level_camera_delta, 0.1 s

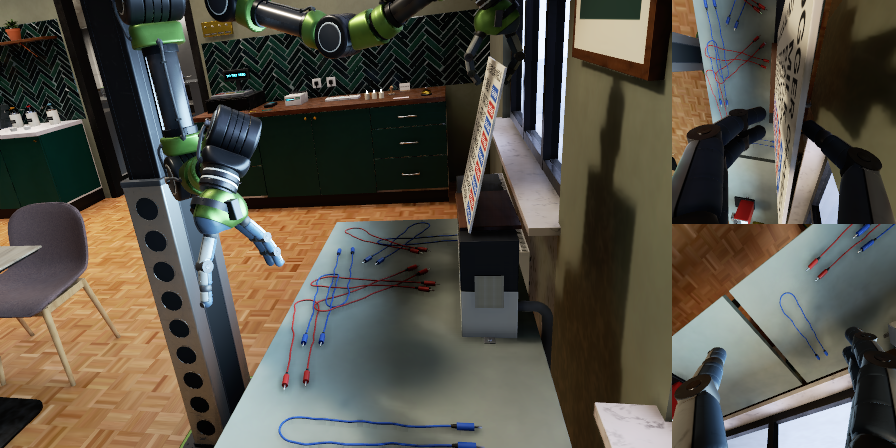R -197 355 722, 13 99 -8, 63 -2 78, 126, tips 0 -75 146, 12 74 147, -12 74 147. L 322 130 1106, -10 100 2, 98 10 -19, 40, tips 0 29 145, 12 -28 147, -12 -28 147. Base. Camera 679, -4 36 93, 99 11 0

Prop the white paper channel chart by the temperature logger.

L497466501500500500501t500501500i500500500m500500500 B500500500
